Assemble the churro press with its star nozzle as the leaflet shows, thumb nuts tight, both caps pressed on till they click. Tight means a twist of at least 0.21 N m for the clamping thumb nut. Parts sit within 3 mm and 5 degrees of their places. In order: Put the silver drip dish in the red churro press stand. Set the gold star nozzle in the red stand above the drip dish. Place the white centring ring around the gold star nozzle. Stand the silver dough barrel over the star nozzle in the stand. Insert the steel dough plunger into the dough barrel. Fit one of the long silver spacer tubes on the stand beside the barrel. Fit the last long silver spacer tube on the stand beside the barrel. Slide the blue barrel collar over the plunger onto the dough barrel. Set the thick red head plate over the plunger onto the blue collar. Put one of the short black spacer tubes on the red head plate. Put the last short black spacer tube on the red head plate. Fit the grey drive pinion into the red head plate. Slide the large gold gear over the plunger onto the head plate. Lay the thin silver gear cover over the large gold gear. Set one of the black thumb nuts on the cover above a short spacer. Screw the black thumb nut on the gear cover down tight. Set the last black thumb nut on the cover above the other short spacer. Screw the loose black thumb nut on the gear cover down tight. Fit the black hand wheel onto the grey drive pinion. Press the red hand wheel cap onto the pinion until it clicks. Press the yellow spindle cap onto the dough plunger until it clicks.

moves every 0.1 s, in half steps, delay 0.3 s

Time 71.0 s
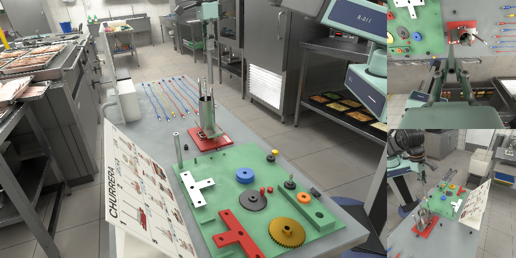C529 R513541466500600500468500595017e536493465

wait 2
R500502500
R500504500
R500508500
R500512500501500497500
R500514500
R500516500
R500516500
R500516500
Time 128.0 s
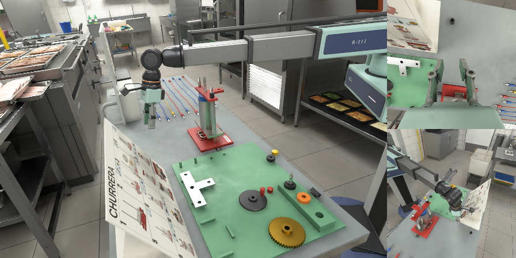C529 R451602443479597487448501586036e490545452

R413590451499468503500
R427584458499472503500
R451572473
R474554485
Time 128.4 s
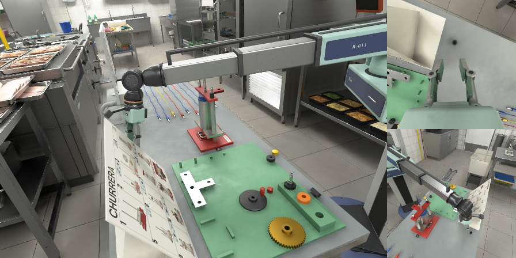C529 R435616434481597483433500574036e472558447

R491534495
hold
hold
hold
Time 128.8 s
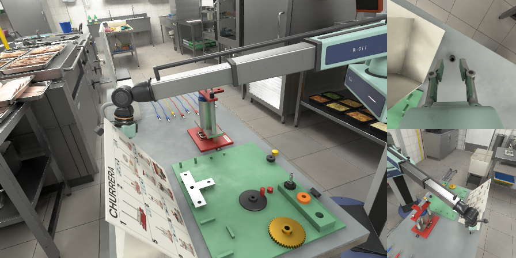C529 R427627430483597481425500567036e462569443

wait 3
R498508501
R498518501
R497534503
R497546503
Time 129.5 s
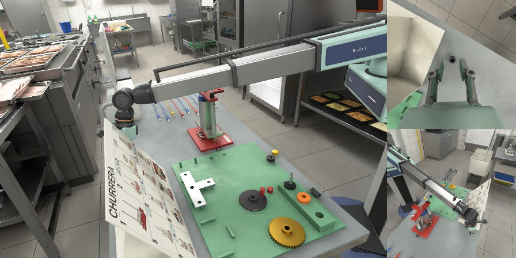C529 R427628430482596481426500567036e461571443

R499546503
R501538502
R500522500
hold
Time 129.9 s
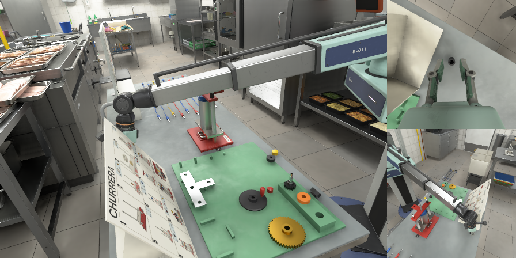C529 R426634430482596481426500567036e461574444

hold
R500502500499500498464
hold
hold
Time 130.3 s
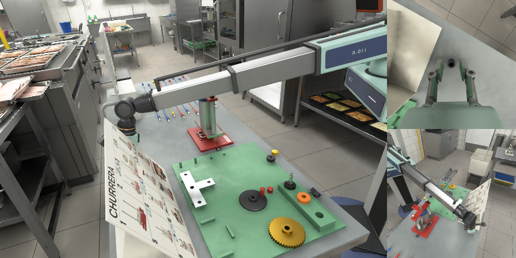C529 R426637430482596481426500567036e461579444

hold
hold
hold
R500488500
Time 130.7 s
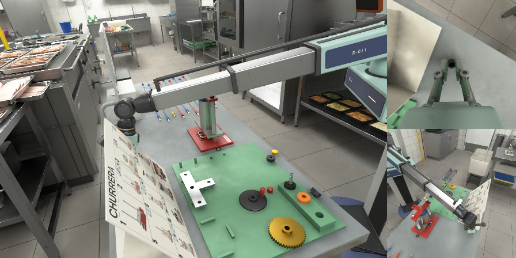C529 R426638431483597480426501567016e461579444

R504474505
R522454521500502500500
R544438540500504500500
R566426561500506500500
R579420572500508500500
R587418580502508499500
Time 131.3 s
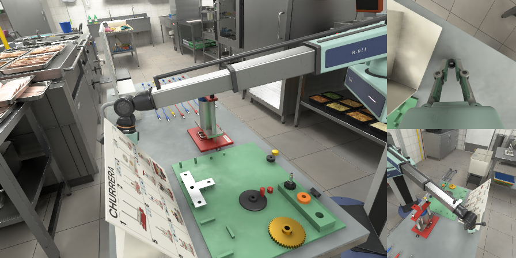C529 R427634431483597480426501567016e461576444

R591416583502508499500
R591416583502508499500
R591416583500508500500
R591416583500510500500
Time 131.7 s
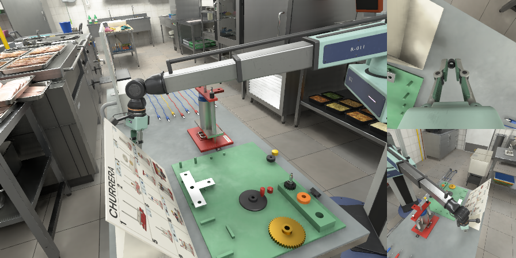C529 R438622442482597481428500570016e473565453

R591418583500508500500
R591416583500510500500
R591418583500508500500
R591416585502510499500
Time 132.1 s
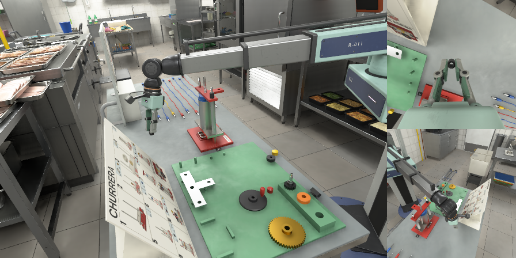C529 R453609455481597482432500573016e489553464

R591416583502508499500
R591416583502508499500
R591416583500508500500
R589418583500508500500
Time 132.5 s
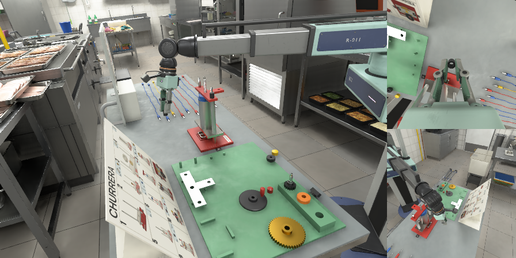C529 R467595468480597483435500576016e504541475

R591418583500510500500
R591418583500510500500
R589420583500510500500
R580432574
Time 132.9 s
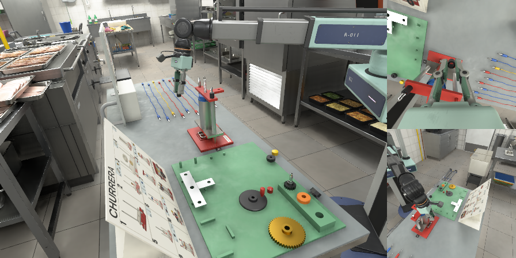C529 R482582481479597484439500579016e518529486

R568452562500506500500
R546484541
R526508524
R508516509
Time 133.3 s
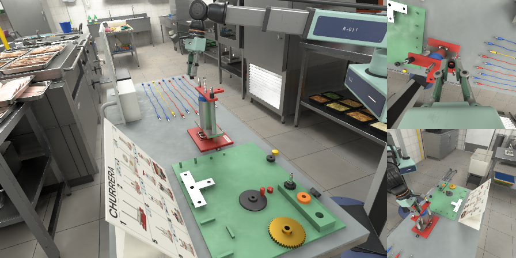C529 R496569494478596485443500582016e533519497

hold
hold
hold
hold
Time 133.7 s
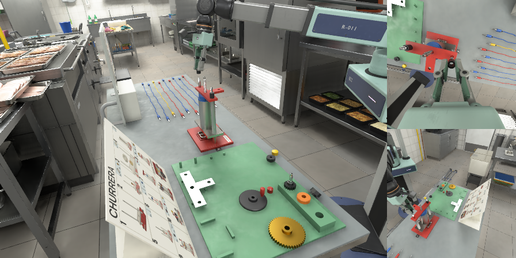C529 R502568499478596486444500583016e538518501

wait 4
R500508500501500497500
R501514502
R500522500
R500526500
R500528500
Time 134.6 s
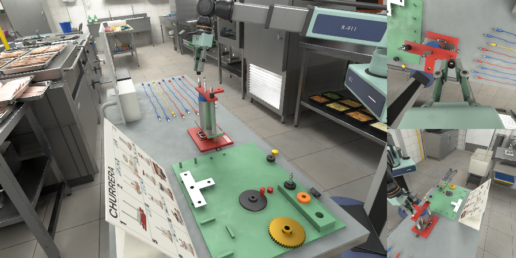C529 R502568499478597486444499583016e538518501

R500528500
R500528500
R500530500
R500532500
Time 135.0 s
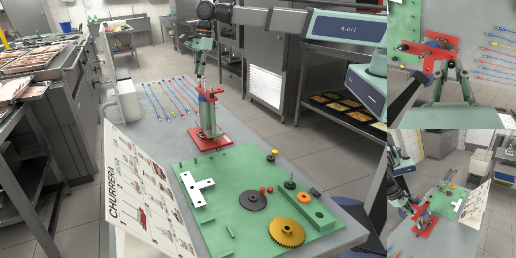C529 R502572499479597486444500583016e538521501

R500532500
R500528500
R500524500
R500522500
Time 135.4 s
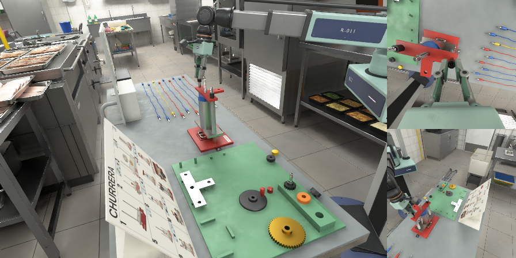C529 R502577499479597486444500583016e538526501

R500518500
R500512500
R500506500
hold
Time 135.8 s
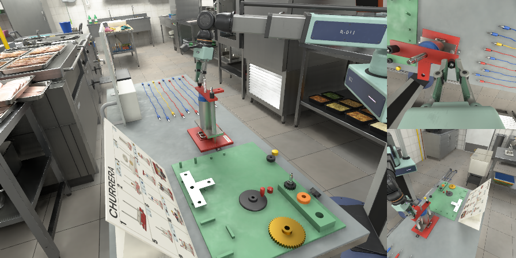C529 R502581499479597486444500583016e538529501

hold
R500500500500500500512
hold
hold
